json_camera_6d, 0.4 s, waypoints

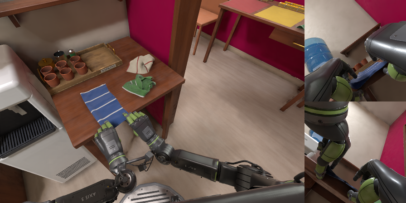R -112 71 617, -69 -41 59, -19 -69 -70, 14, tips 15 26 124, 15 67 125, 6 43 74, -10 40 66, -21 39 59. L -180 111 592, -42 -22 88, 27 89 36, 19, tips 15 -23 124, 15 -70 125, 7 -44 74, -10 -40 66, -21 -39 60. Base. Head -8 52. Camera 535, 0 -62 -79
{"right": {"position": [-0.112, 0.071, 0.617], "rotation": [-0.695, 0.599, -0.397, -0.193, -0.688, -0.700], "gripper": 0.014, "thumb": [0.015, 0.026, 0.124], "index": [0.015, 0.067, 0.125], "middle": [0.006, 0.043, 0.074], "ring": [-0.010, 0.040, 0.066], "little": [-0.021, 0.039, 0.059]}, "left": {"position": [-0.180, 0.111, 0.592], "rotation": [0.865, -0.392, 0.315, 0.274, 0.892, 0.359], "gripper": 0.019, "thumb": [0.015, -0.023, 0.124], "index": [0.015, -0.070, 0.125], "middle": [0.007, -0.044, 0.074], "ring": [-0.010, -0.040, 0.066], "little": [-0.021, -0.039, 0.060]}, "base": [0.000, 0.000, 0.000], "head": [-0.140, 0.908]}

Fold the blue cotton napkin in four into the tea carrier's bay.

{"right": {"position": [-0.111, 0.071, 0.617], "rotation": [-0.696, 0.599, -0.396, -0.194, -0.688, -0.700], "gripper": 0.002, "thumb": [0.016, 0.038, 0.122], "index": [0.016, 0.057, 0.123], "middle": [0.006, 0.043, 0.074], "ring": [-0.010, 0.040, 0.065], "little": [-0.021, 0.039, 0.058]}, "left": {"position": [-0.179, 0.111, 0.592], "rotation": [0.865, -0.392, 0.314, 0.273, 0.892, 0.360], "gripper": 0.011, "thumb": [0.016, -0.031, 0.123], "index": [0.016, -0.063, 0.124], "middle": [0.007, -0.043, 0.074], "ring": [-0.010, -0.040, 0.065], "little": [-0.021, -0.040, 0.059]}, "base": [0.000, 0.000, 0.000], "head": [-0.142, 0.907]}
